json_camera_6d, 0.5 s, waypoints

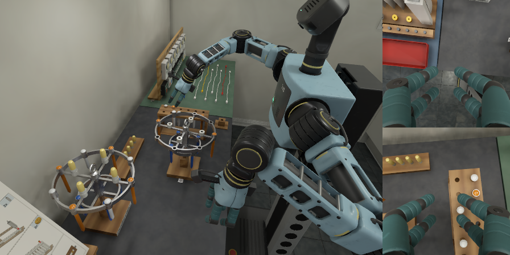R -81 -135 1156, -45 64 62, 23 -59 77, 33, tips 19 -25 131, 19 24 131, -19 24 131, -19 -24 131. L 61 203 561, -24 75 62, 7 -62 78, 23, tips 18 19 131, 19 -19 131, -19 -19 131, -19 20 131. Base. Camera 854, 4 -79 -61
{"right": {"position": [-0.081, -0.135, 1.156], "rotation": [-0.860, -0.497, -0.116, 0.235, -0.588, 0.774], "gripper": 0.033, "thumb": [0.019, -0.025, 0.131], "index": [0.019, 0.024, 0.131], "middle": [-0.019, 0.024, 0.131], "ring": [-0.019, -0.024, 0.131]}, "left": {"position": [0.061, 0.203, 0.561], "rotation": [-0.969, -0.229, -0.097, 0.069, -0.620, 0.782], "gripper": 0.023, "thumb": [0.018, 0.019, 0.131], "index": [0.019, -0.019, 0.131], "middle": [-0.019, -0.019, 0.131], "ring": [-0.019, 0.020, 0.131]}, "base": [0.000, 0.000, 0.000]}

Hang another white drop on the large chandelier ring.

{"right": {"position": [-0.077, -0.126, 1.210], "rotation": [-0.873, -0.460, -0.162, 0.171, -0.599, 0.783], "gripper": 0.033, "thumb": [0.019, -0.025, 0.131], "index": [0.019, 0.024, 0.131], "middle": [-0.019, 0.024, 0.131], "ring": [-0.019, -0.024, 0.131]}, "left": {"position": [0.060, 0.203, 0.561], "rotation": [-0.969, -0.229, -0.096, 0.068, -0.619, 0.783], "gripper": 0.023, "thumb": [0.018, 0.020, 0.131], "index": [0.019, -0.019, 0.131], "middle": [-0.019, -0.020, 0.130], "ring": [-0.019, 0.020, 0.131]}, "base": [0.000, 0.000, 0.000]}
